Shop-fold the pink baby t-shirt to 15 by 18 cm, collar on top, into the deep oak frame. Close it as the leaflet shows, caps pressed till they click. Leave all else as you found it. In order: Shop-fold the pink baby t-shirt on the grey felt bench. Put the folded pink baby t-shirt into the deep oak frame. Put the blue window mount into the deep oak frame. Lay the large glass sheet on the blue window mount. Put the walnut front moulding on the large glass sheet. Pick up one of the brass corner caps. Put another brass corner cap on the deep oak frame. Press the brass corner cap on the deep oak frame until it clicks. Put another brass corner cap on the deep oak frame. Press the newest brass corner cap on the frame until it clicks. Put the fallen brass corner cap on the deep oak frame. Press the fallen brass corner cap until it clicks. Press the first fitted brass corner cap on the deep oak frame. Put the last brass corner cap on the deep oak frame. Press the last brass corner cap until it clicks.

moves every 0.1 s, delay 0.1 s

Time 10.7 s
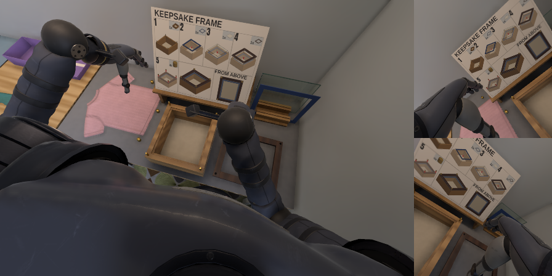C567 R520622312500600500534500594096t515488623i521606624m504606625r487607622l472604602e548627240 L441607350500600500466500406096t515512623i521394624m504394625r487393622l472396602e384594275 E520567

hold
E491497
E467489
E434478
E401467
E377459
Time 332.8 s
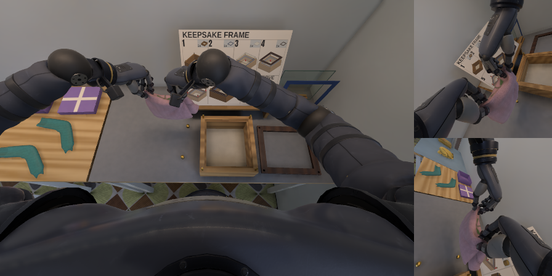C567 R478612333493600505422491562002t516542625i522559627m504559626r487551621l473552609e573598302 L451612339506600507438509422003t515462624i521443627m504444626r487451622l473450609e371572266 E500566

L497500499 B500500550
B500500549
L498500499 B500500538
B500500520
hold
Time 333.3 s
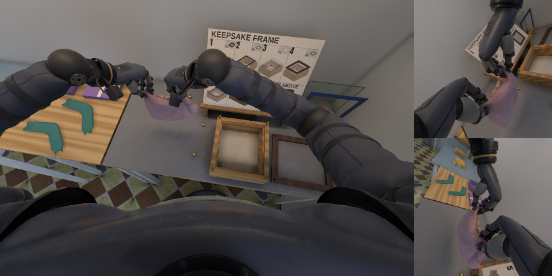C566 R478612334493600505422492562002t516542625i522559627m504559626r487551621l473552609e574598302 L451612339506600507438509422003t515462624i521443627m504444626r487451622l473450609e372572266 E500566

R504500501 L504500501
hold
hold
hold
hold
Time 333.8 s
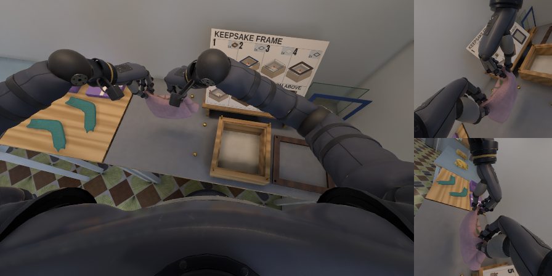C567 R478612334493600505422491562002t516542625i522559627m504559626r487551621l473552609e573598302 L451612339506600506438509422003t515462624i521443627m504443626r487451622l473450609e370572266 E500566

hold
hold
hold
hold
hold
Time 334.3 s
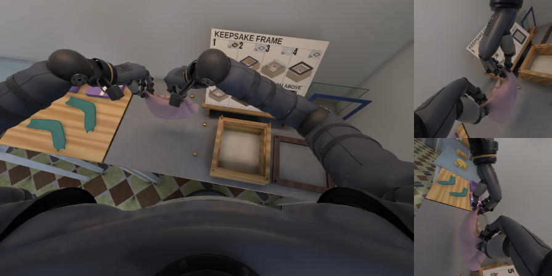C567 R478612334493600505422491562002t516542625i522559627m504559626r487551621l473552609e573598302 L451612339506600507438509422003t515462624i521443627m504443626r487451622l473450609e371572266 E500566

hold
hold
hold
R500502500 L500503500
R500509500e500509500 L500509500e500509500
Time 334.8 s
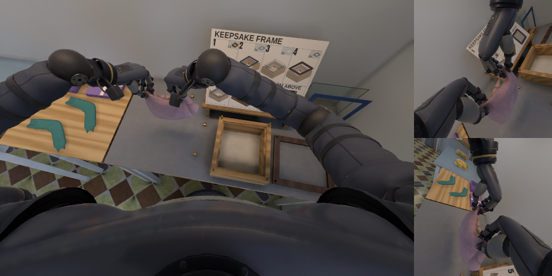C566 R478612334493600505422491562002t516542625i522559627m504559626r487551621l473552609e573598302 L451612339506600507438509422003t515462624i521443627m504443626r487451622l473450609e371572266 E500566

R500518500e500518500 L500517500e500518500
R501524500e501523499 L500524500e500523500
R501525500e501523498 L500525500e500522499
R500523500e501521499 L500523500e500521499
R500519500e500519500 L500519500e500520500
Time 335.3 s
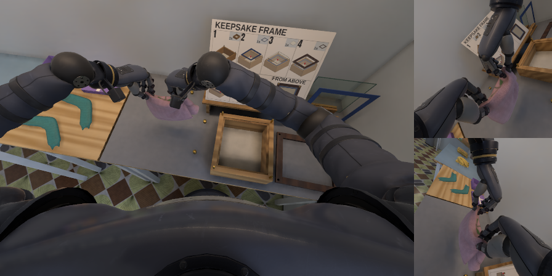C567 R478614333493600505422492562002t516542625i522559627m504559626r487551621l473552609e573597301 L451614339506600506438509422003t515462624i521443627m504443626r487451622l473450609e371572266 E500566

R500517500e500518501 L500517500e500519500
R500512499e499517503 L500513500e499517501
hold
R501500500
hold
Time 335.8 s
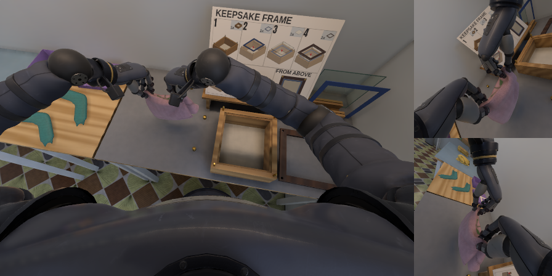C567 R478612334493600505422491563002t516542625i522559627m504559626r487551621l473552609e573597302 L451612339506600507438509422003t515462624i521443627m504443626r487451622l473450609e371572266 E500566

hold
hold
hold
hold
hold
